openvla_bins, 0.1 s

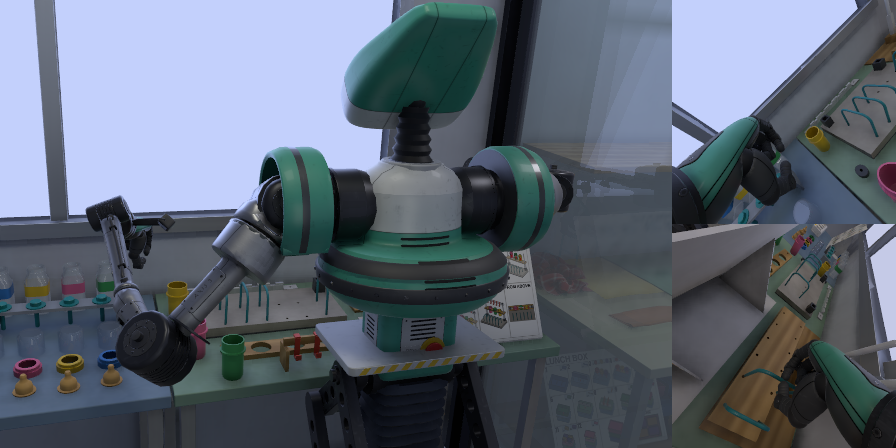R 310 62 1785, 10 93 36, -94 21 -27, 0, tips 18 37 106, 19 53 107, 7 45 62, -10 42 56, -22 42 51. L -414 79 1399, -6 81 58, -2 58 -81, 6, tips 18 -32 106, 18 -63 108, 7 -43 74, -10 -40 66, -21 -39 60. Base. Camera 724, 6 -95 -31

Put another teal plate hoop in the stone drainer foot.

121 120 121 128 128 128 0 128 128 128 128 128 128 128 128 128 128 128 128 128 128 128 128 128 128 128 128 128 17 128 128 128 128 128 128 128 128 128 128 128 128 128 128 128 128 128 128
